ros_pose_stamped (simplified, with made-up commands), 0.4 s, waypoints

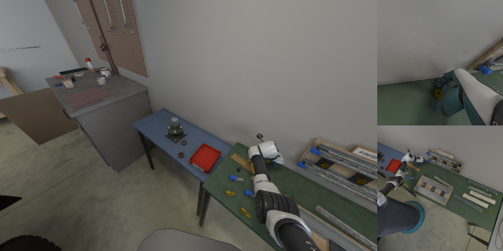R 626 -376 16, 13 5 -99, 34 -94 0, 35, tips 15 22 124, 24 72 125, 6 72 125, -10 40 66, -21 39 59. Base. Camera 76 14 698, 75 16 -64, 20 -98 0
pose: {position: {x: 0.6258, y: -0.3762, z: 0.0162}, orientation: {x: -0.983, y: -0.171, z: -0.067, w: 0.011}}
gripper: {position: 0.0348}
thumb: {thumb_x: 0.0151, thumb_y: 0.0221, thumb_z: 0.1241}
index: {index_x: 0.0236, index_y: 0.0717, index_z: 0.1253}
middle: {middle_x: 0.0064, middle_y: 0.0720, middle_z: 0.1253}
ring: {ring_x: -0.0095, ring_y: 0.0402, ring_z: 0.0660}
little: {little_x: -0.0210, little_y: 0.0394, little_z: 0.0594}
base: {forward: 0.0000, left: 0.0000, turn_left: 0.000}

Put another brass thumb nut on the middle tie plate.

pose: {position: {x: 0.6277, y: -0.3758, z: 0.0142}, orientation: {x: -0.983, y: -0.171, z: -0.067, w: 0.012}}
gripper: {position: 0.0204}
thumb: {thumb_x: 0.0152, thumb_y: 0.0286, thumb_z: 0.1241}
index: {index_x: 0.0236, index_y: 0.0627, index_z: 0.1254}
middle: {middle_x: 0.0064, middle_y: 0.0632, middle_z: 0.1252}
ring: {ring_x: -0.0096, ring_y: 0.0392, ring_z: 0.0643}
little: {little_x: -0.0213, little_y: 0.0394, little_z: 0.0593}
base: {forward: 0.0001, left: 0.0000, turn_left: 0.000}
